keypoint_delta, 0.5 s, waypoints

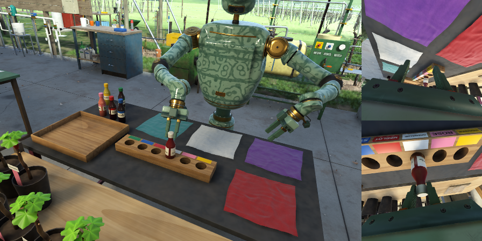R -14 515 811, -14 82 -55, 97 0 -26, 26. L 427 505 845, -56 82 10, -17 0 -99, 59. Base. Camera 666, 3 48 88, 100 -5 0

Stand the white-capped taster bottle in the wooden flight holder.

R500505500476500506526500493 L500500502500499499500500499 B500500500
